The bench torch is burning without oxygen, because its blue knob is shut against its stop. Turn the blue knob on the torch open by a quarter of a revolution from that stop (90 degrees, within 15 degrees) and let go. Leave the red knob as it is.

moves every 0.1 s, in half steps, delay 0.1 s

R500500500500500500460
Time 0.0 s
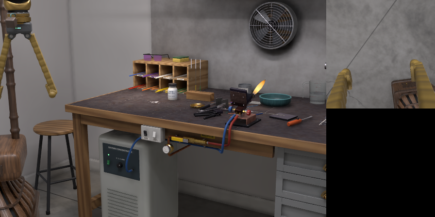C514 R397574587500600500402500480140

R517502522498496496460
R547508555498490488460
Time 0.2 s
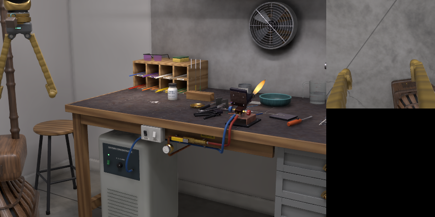C514 R399575589501600500402501479140

R564510576496486484500
R568510580496486482500
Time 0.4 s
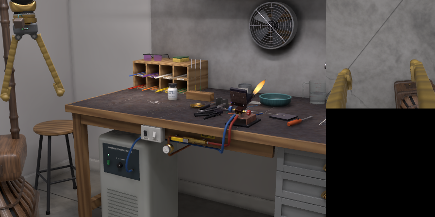C514 R404576595505600499403505475138

R568510580496486482460
R568510580496486482460
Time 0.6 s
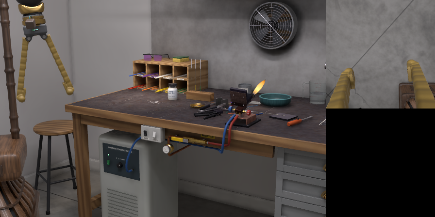C514 R411577604511599497405510470122

R568510582496486484460
R566508580496486484460
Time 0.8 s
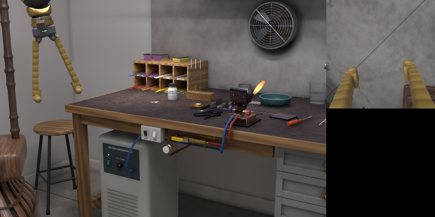C514 R419578613517598496408515464104

R568510580496486482460
R568508582496486482460
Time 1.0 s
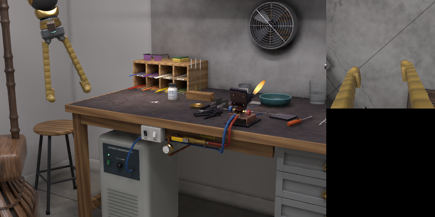C514 R426580622523597495411519459096

R566508582496488484460
R566508580496488484460
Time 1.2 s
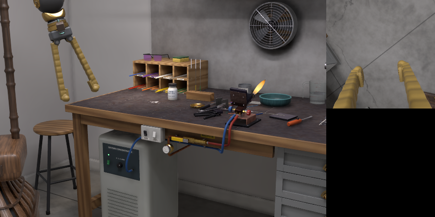C514 R435581633530595494415524453075

R566508582496488484463
R566508582496488486500
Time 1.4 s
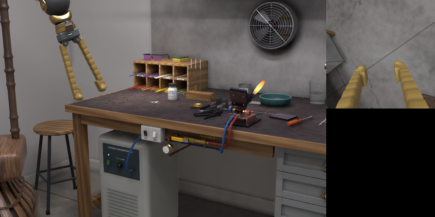C514 R441582640534594494417527450062

R568508580496486486500
R568508580496488486500
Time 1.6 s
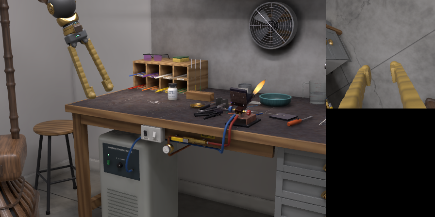C514 R450583652540592494422530445039

R566508580496488486500
R566508582494488486500
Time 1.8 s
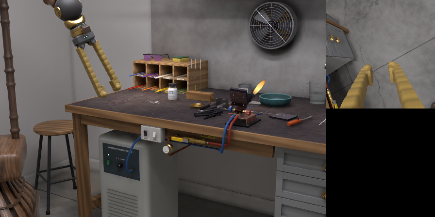C514 R457584660544590494426532441038

R568506582494488486500
R566506582494488486500
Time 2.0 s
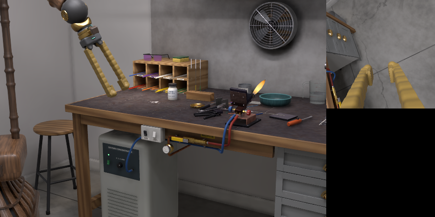C514 R463585667547588493429533438038

R566508580494490486500
R568508580494490486500
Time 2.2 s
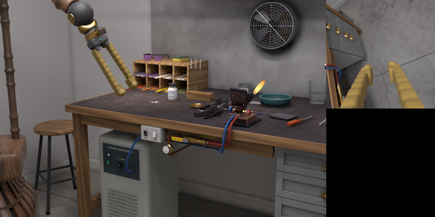C514 R472586679553585492434535433038

R568510582494490488500
R566508582494490488500
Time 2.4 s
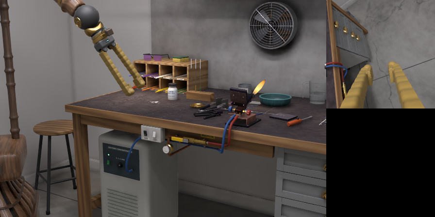C514 R477587685556583492437536431038

R566508582494490488500
R568508580494490488500
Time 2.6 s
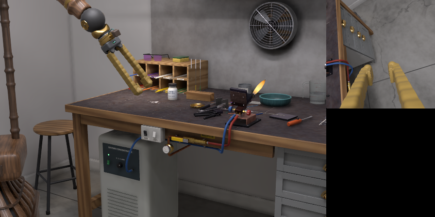C514 R484588694559580492441536428038

R568510580494492488500
R568510580492492488500
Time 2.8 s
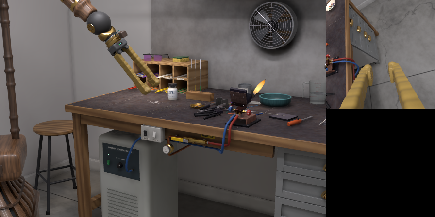C514 R493589706563577491445537425038

R568508582492492488500
R568508582492492490500
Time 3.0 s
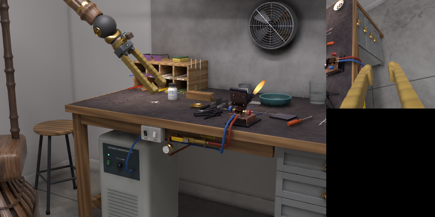C514 R501591715567574491449536422038

R568508582492494490500
R570508582490496490500
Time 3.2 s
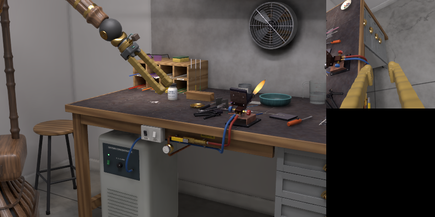C514 R506592721569572490451535420038

R570508582490496490500
R572504584490496490500
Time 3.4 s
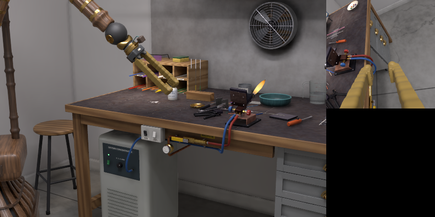C514 R513594730572569488454534418038

R574504586490496490500
R572506584488498490500
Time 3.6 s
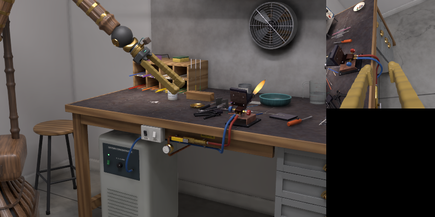C514 R522596741575565486457532416038

R570510582488498490500
R570510580488498490500
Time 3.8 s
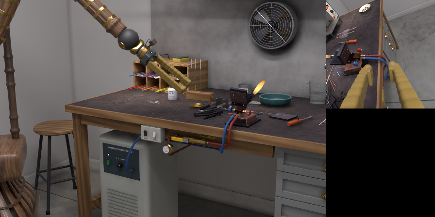C514 R528597748576562484458530415038

R570514580488500490500
R570516578488502488500
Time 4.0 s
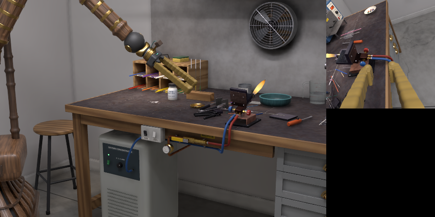C514 R536598756578559481459527413038

R568520576488502488500
R568520576486502490500
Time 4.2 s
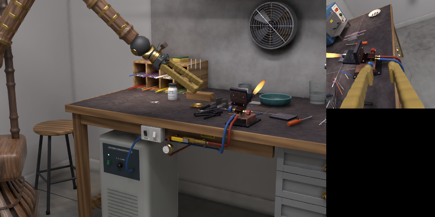C514 R543601765580555478458525412038

R568522574484504490500
R568526572486506488500
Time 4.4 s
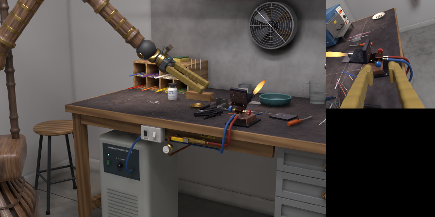C514 R551603773582551473458521412038

R549520553490504490500
R521508525
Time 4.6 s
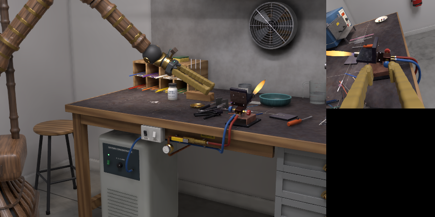C514 R558606781583547469457519412038

hold
hold
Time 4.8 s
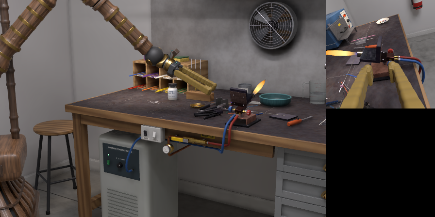C514 R559606783583545468456518412038

hold
hold
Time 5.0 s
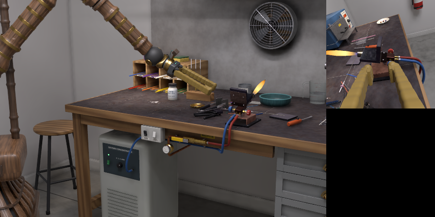C514 R559606783584545469457518412038

R508532488
R519566478
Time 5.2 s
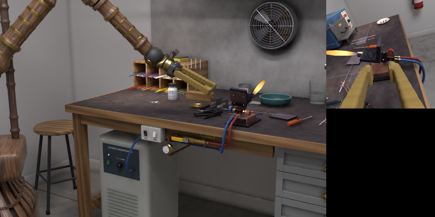C514 R559607782584545469457519412038

R527578473
R531570469
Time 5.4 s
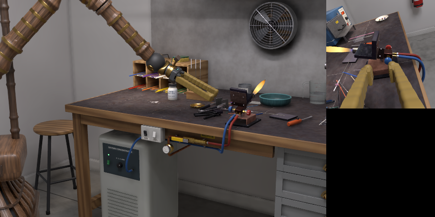C514 R563618779584545469457518412038

R541560465
R547546463
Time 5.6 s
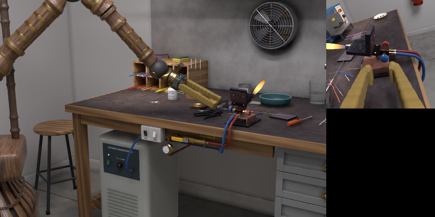C514 R566624776583545469457518412038

R543526467
R537508475
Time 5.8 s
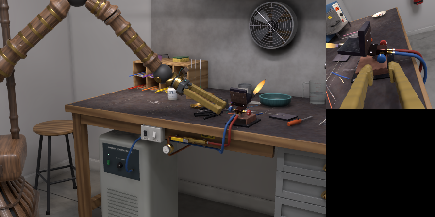C514 R571628772583545469457518412038

R528502483
R524500485
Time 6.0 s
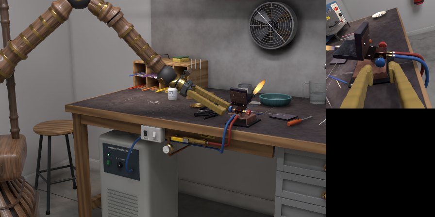C514 R576629769584545469457518412038

R518500488
R512500490
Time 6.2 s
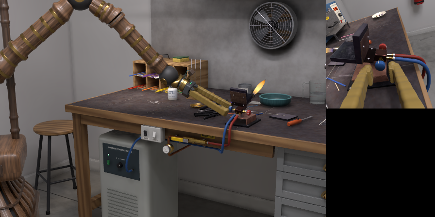C514 R577629768584545469457518412038

hold
hold
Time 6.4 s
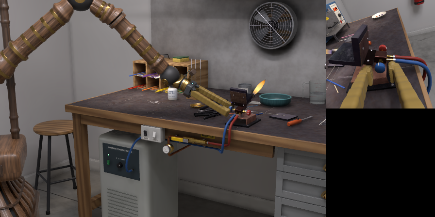C514 R578629767584545469457519412038

hold
R500500500498500500462
hold
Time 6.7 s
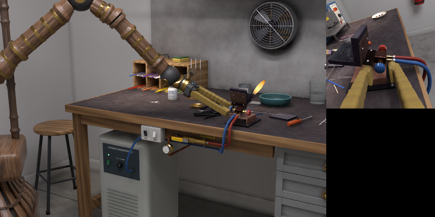C514 R578629767584545469457518412038

hold
R500498500
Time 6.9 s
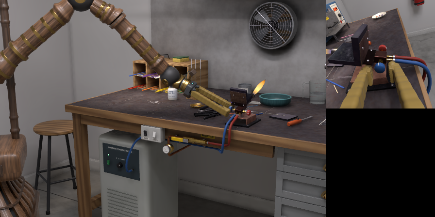C514 R578629767584545468457518411038

hold
hold
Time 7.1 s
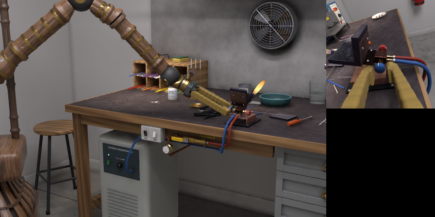C514 R579629767584545468457518411027

hold
hold
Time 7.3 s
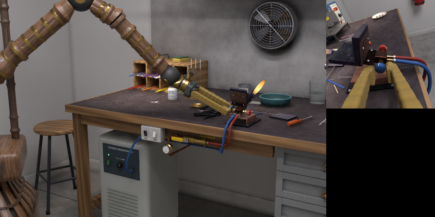C514 R579629768584545469457518411026

hold
hold
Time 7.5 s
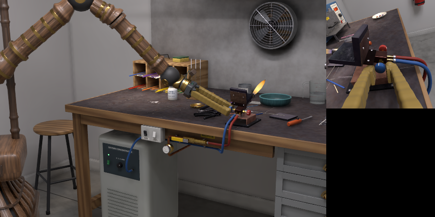C514 R579629768584545469457518411025

R498500498494502504500
R500500498482500512500
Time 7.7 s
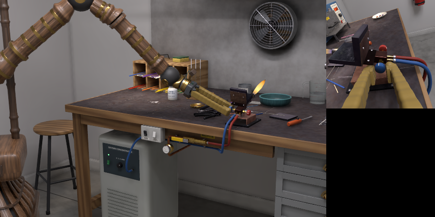C514 R579629768584545469457518411025

R500500498474498517500
R500500498472498519500
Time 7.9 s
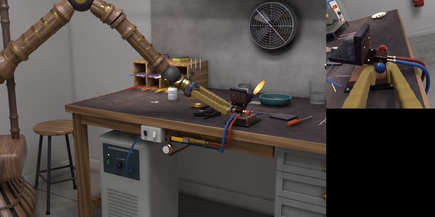C514 R579629767582546466457510410025

R500500498472498519500
R500500498470496517500
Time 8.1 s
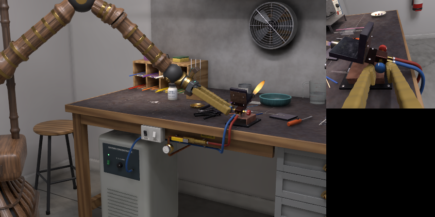C514 R578629767578548461457497410025

R500500496470496517500
R498500496472496517500
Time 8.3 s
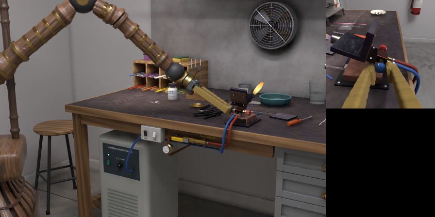C514 R578629767575549456459484410025

R498500498478496515500
hold
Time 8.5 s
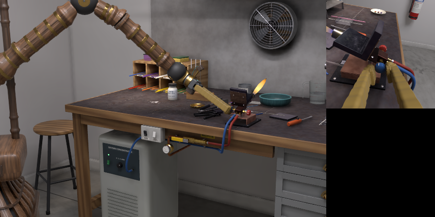C514 R578629767572549452461471412025

hold
hold
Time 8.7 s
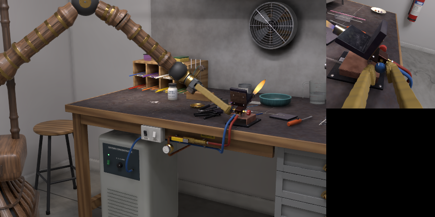C514 R578629767571549450463465414025

R500500500500500500500
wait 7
R500500500500500500510
R500500500500500500508
hold
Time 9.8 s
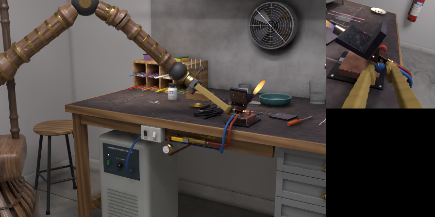C514 R578629767571549450463465414025

hold
hold
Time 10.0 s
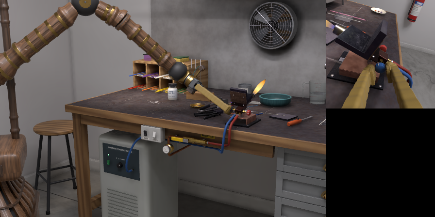C514 R578629767571549450463465414028

hold
R500498500502500498500
